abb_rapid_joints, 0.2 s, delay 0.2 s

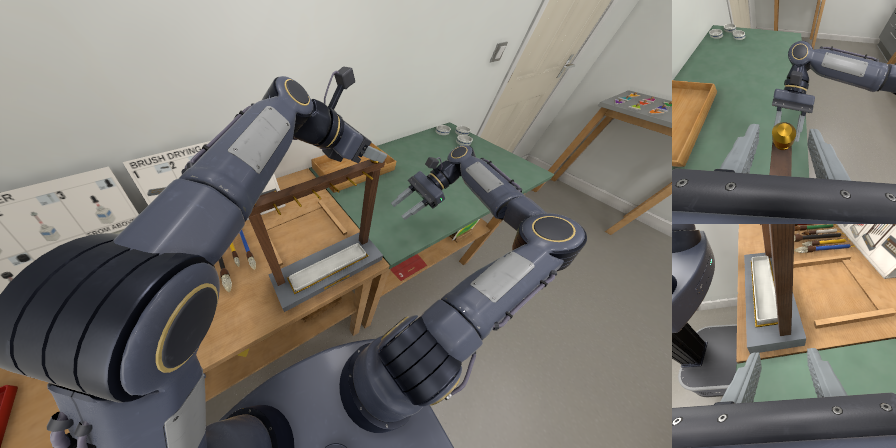R joints 79 52 74 66 -17 99 -104, 422 -431 995, 4 80 -60, 100 -1 5, 50. L joints -66 45 -35 60 55 58 119, 427 -296 1232, 8 -83 -56, -100 -9 0, 52. Torso joints 491. Base. Camera 44 -35 1502, 60 -27 -75, -41 -91 0
T_ROB_R: MoveAbsJ [78.6,52.4,74.4,66.4,-17.2,99.2,-104.2], vmax, fine, tool0;
T_ROB_R: g_MoveTo 49.6;
T_ROB_L: MoveAbsJ [-66.0,45.3,-35.0,60.2,55.0,58.1,118.8], vmax, fine, tool0;
T_ROB_L: g_MoveTo 52.2;
Set_torso [491.3];
Set_base [0.0,0.0,0.0];

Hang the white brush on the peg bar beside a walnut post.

T_ROB_R: MoveAbsJ [78.6,52.4,74.4,66.3,-17.2,99.3,-104.2], vmax, fine, tool0;
T_ROB_L: MoveAbsJ [-69.1,38.5,-38.7,66.0,53.6,60.2,121.4], vmax, fine, tool0;
